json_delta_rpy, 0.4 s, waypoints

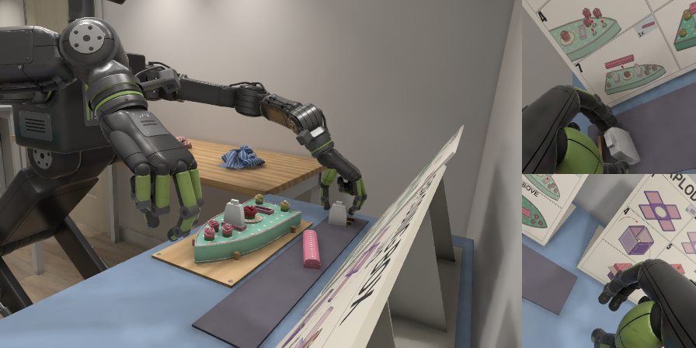R 546 -363 932, -1 0 -100, 98 -19 -1, 29, tips 15 25 124, 24 69 126, 7 69 125, -10 40 66, -21 39 59. L 672 134 829, -1 0 -100, -100 -10 1, 43, tips 15 -18 125, 23 -76 126, 7 -76 126, -10 -40 66, -21 -39 59. Base. Camera 809 -707 1104, -37 90 -24, 92 39 6

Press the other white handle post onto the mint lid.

{"right": {"position": {"x": -0.1, "y": -0.1, "z": 0.0}, "rotation": {"roll": 0.0, "pitch": -0.1, "yaw": 0.0}, "thumb": {"thumb_x": 0.1, "thumb_y": -0.1, "thumb_z": -0.2}, "index": {"index_x": 0.1, "index_y": -0.2, "index_z": -0.5}, "middle": {"middle_x": -0.3, "middle_y": 0.3, "middle_z": -0.2}, "ring": {"ring_x": 0.0, "ring_y": 0.0, "ring_z": 0.2}, "little": {"little_x": 0.4, "little_y": 0.1, "little_z": -0.1}}, "left": {"position": {"x": -0.4, "y": 0.4, "z": -8.7}, "rotation": {"roll": -0.1, "pitch": -0.2, "yaw": 0.0}, "grip": 0.35, "thumb": {"thumb_x": 0.0, "thumb_y": -2.2, "thumb_z": 0.1}, "index": {"index_x": 0.0, "index_y": 3.4, "index_z": 0.0}, "middle": {"middle_x": 0.0, "middle_y": 9.6, "middle_z": 0.0}, "ring": {"ring_x": -0.1, "ring_y": 0.0, "ring_z": 0.0}, "little": {"little_x": 0.6, "little_y": 0.0, "little_z": -0.5}}, "base": {"forward": 0.0, "left": -0.2, "turn_left": 0.0}}
